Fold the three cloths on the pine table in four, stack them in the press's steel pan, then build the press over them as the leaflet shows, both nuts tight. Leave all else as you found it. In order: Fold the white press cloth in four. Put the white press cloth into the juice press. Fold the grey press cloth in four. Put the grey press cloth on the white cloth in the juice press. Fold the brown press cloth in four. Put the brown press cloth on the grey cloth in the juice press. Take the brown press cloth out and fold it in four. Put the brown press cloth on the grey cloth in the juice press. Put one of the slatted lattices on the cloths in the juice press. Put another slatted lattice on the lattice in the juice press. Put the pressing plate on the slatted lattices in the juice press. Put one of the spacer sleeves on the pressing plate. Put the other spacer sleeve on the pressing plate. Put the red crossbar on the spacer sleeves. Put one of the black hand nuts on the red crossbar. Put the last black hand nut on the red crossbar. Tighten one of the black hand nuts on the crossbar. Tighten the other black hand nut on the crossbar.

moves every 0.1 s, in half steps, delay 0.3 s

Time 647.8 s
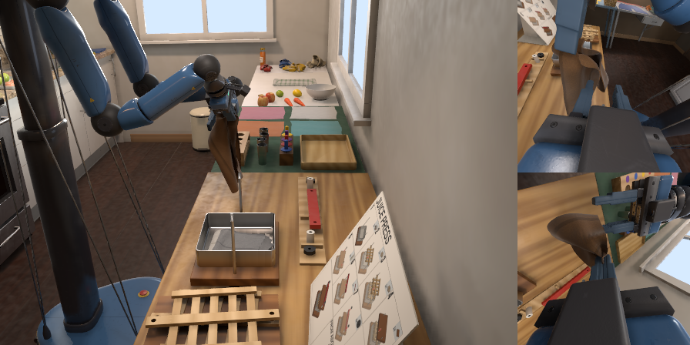C523 R475605606522579558509440579003e389592567 L460616616479537410403500522038e392592672

hold
hold
hold
hold
hold
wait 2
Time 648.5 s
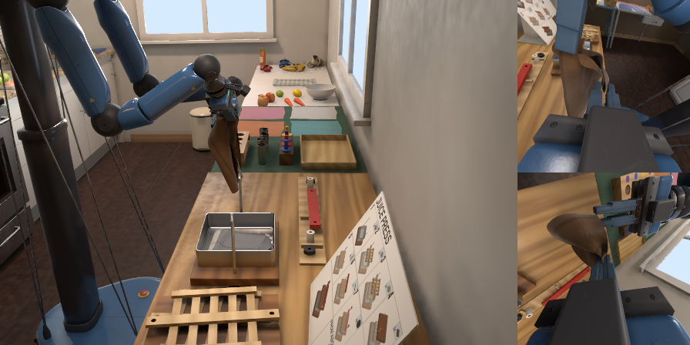C523 R475605606522579558509440579003e389592567 L460616616479537410403500522003e392592672

hold
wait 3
R500496500499506501500 L499496504504498496500
R497492500500514503500 L501492510509494494500
R494490500500520503500 L503488514511490492500
R493490498500524503500 L503484514513490488500
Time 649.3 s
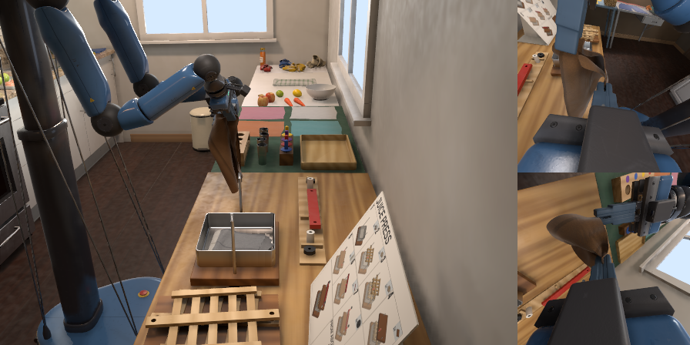C523 R475605606522579558509440579003e389592567 L460616616479537410403500522002e392592672

R493486498500528503500 L504482516514490486500
R493486498501530504500 L504482518514488486500
R493486498501532504500 L505482517516486485500
R494486497500532506500 L505480517516488485500
R493486498500530506500 L505478514516488485500
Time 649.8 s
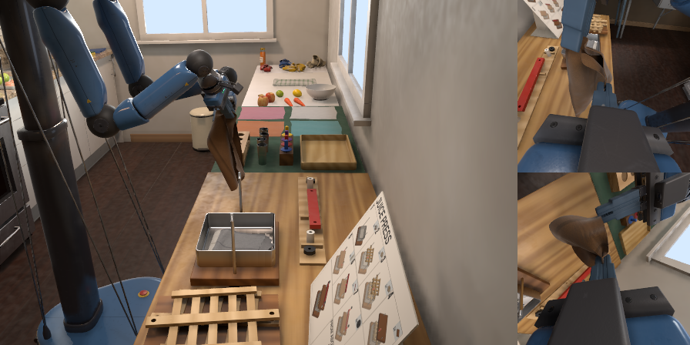C523 R474602606531580552526440576003e386593568 L461612619490549413401508515002e387593673

R492486497499530504500 L505480514516488485500
R492486497499530504500 L504480513516488485500
R492486497501530504500 L504478510516488485500
R493486498503532503500 L504476507516486485500
R493486498501532501500 L506476509519486485500
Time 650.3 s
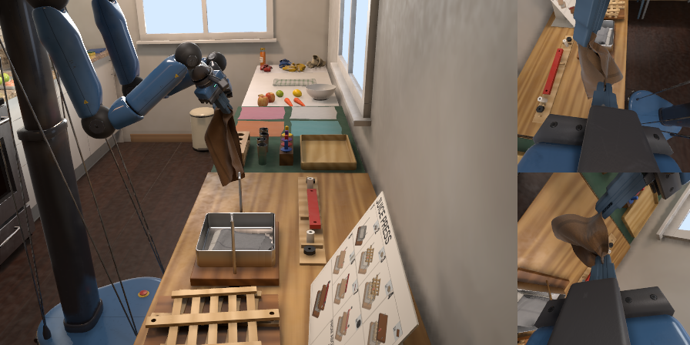C523 R472598606541581541550442564003e382594569 L462607624509562422402520505002e381595673

R492484497504530499500 L504476507520486483500
R492482497506530497500 L504476507522486482500
R492482500506530497500 L504474507522486482500
R492484500507530496500 L504474507520486481500
R490484498507530496500 L504472507520484481500
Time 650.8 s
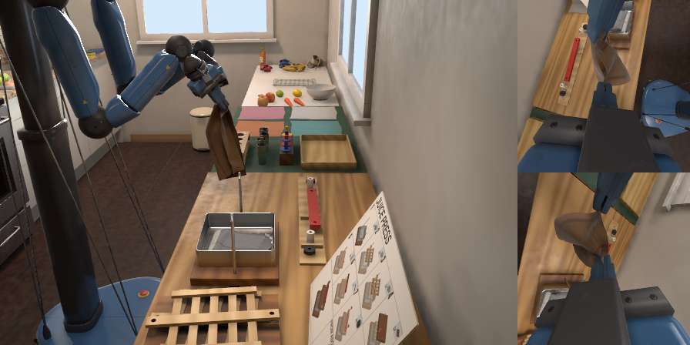C523 R470594605550581529568442545003e379595570 L464601627528571436406535498002e377595672

R490484498506530497500 L503472509522484482500
R492482500506530497500 L501472507520484483500
R492482500507528496500 L501470507520486483500
R492484497504526496500 L501472507519488485500
R492488497503524497500 L503474506516488485500
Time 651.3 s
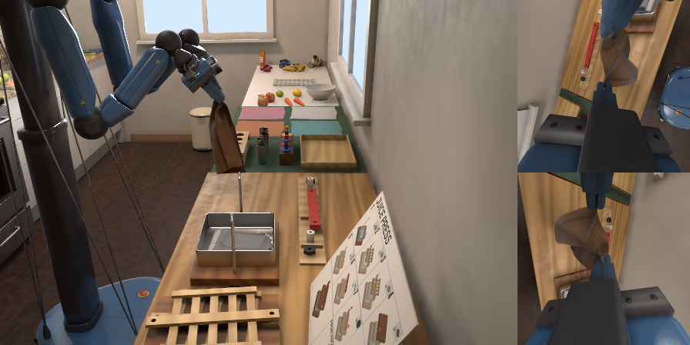C523 R467590605560578518576437520003e375595571 L465593629549576457414551494002e374596671

R494490500504518499500 L501480504513490488500
R496492499504512499500 L500486503509494492500
R499494499501508499500 L501492501504496496500
hold
hold
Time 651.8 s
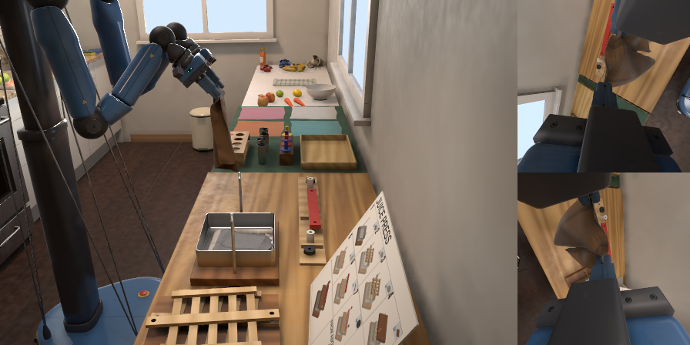C523 R465586604565575507576435498003e375595572 L465586630564573477424564494002e373596670

hold
hold
hold
hold
hold
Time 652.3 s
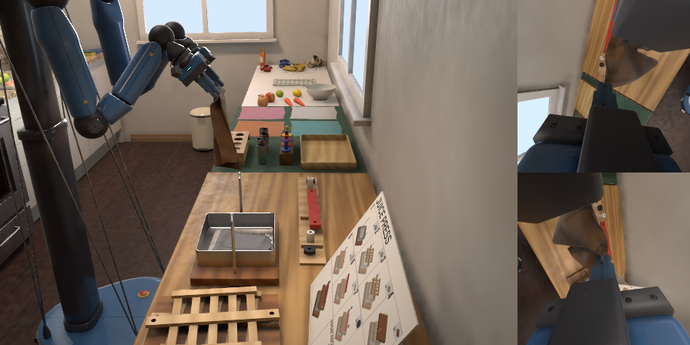C523 R465585604566575505575434495003e375595572 L465585631565573478425565493002e374596669

hold
hold
hold
hold
hold
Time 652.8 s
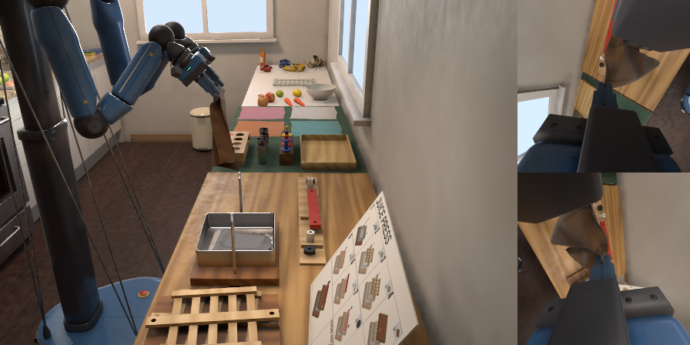C523 R465585604566575505575434496003e375595572 L465585631565573478425565493002e374596669

hold
hold
hold
hold
hold
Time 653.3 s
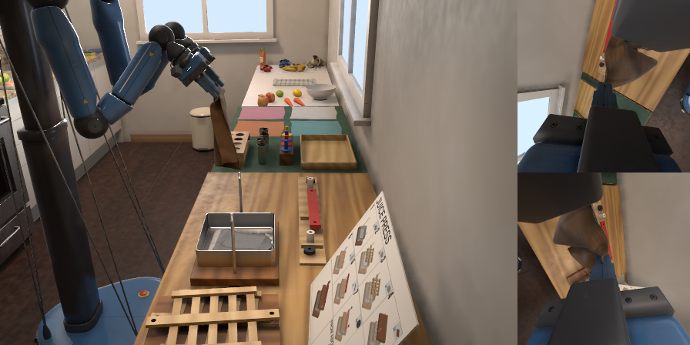C523 R465585604566575505575434496003e375595572 L465585631565573478424565493002e374596669

hold
hold
hold
R499500499 L499500501503500500500
R499500496500500503500 L499500504504500501500
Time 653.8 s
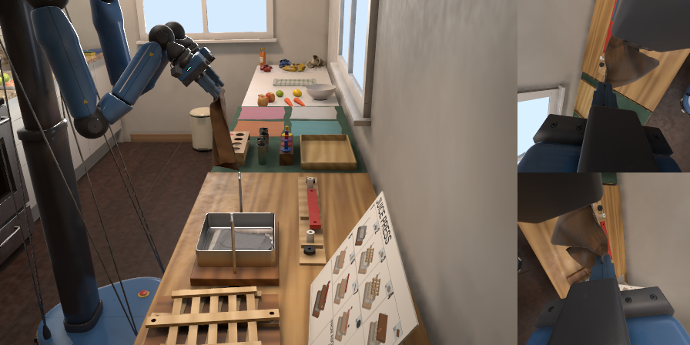C523 R465585604566575505575434496003e375595572 L465585631565573478424565493002e374596669

R499500496499500504500 L500500506506498503500
R500500494499500504500 L500500506507496504500
R500500492499500504500 L501498507507496504500
R500500492499502504500 L500498508507498504500
R499500493499502504500 L500500508507498504500
hold
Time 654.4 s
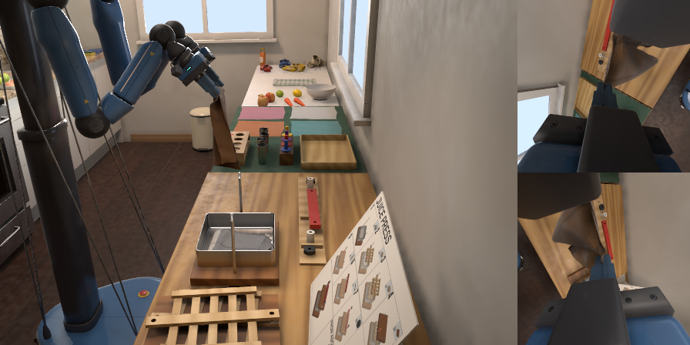C523 R465585604564577505577436496003e376595573 L465585631564575482423564495002e375595668

hold
hold
hold
hold
R501500496
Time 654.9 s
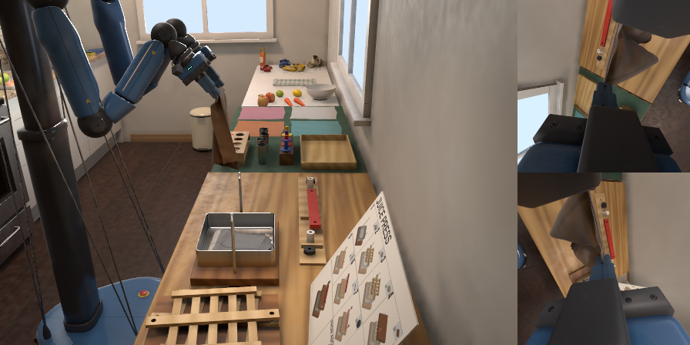C523 R465585603562578505579438496003e378595573 L465585632561578485421562497002e378595667

hold
hold
R499498499499500501495
hold
R500500497
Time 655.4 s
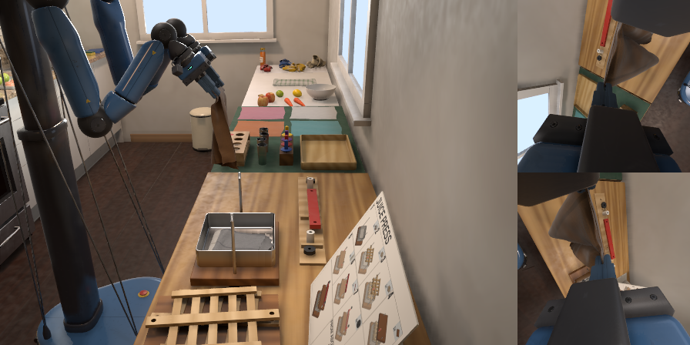C523 R465585603562578504579438496003e378595573 L465585632561578485421562497002e378595667

hold
hold
hold
hold
hold
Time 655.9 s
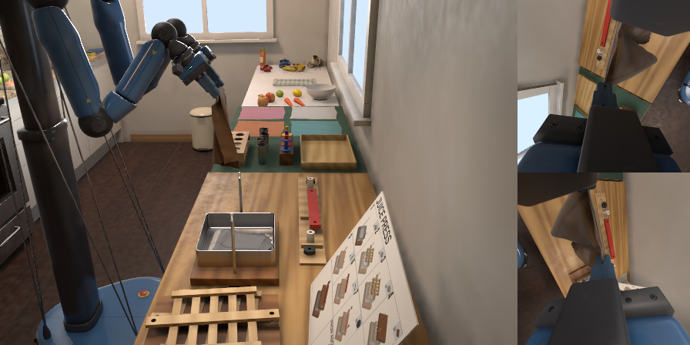C523 R465585603561579504579439497002e378595573 L465585632561578485421562497002e378595667

hold
hold
hold
hold
hold
